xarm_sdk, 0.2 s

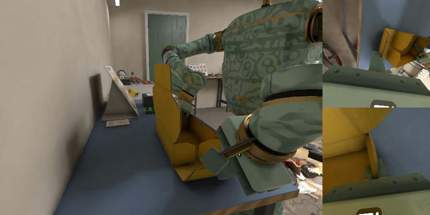R 496 -58 25, 49 -11 -86, -22 -98 0, 9. L 562 295 61, -12 -54 -83, -19 -81 55, 0. Base. Camera 793 491 278, -41 -87 -27, -90 43 -1
right.set_servo_cartesian([496.4, -58.0, 24.9, 179.8, -30.5, -12.6])
right.set_gripper_position(69)
left.set_servo_cartesian([562.2, 295.1, 61.5, 146.3, -0.2, -13.1])
left.set_gripper_position(0)
base.move(0.0, 0.0, 0.0)

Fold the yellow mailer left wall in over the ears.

right.set_servo_cartesian([497.3, -58.0, 21.0, 179.9, -31.1, -12.6])
right.set_gripper_position(1)
left.set_servo_cartesian([561.1, 288.6, 45.0, 146.1, 0.2, -13.1])
base.move(0.0, 0.1, 0.0)
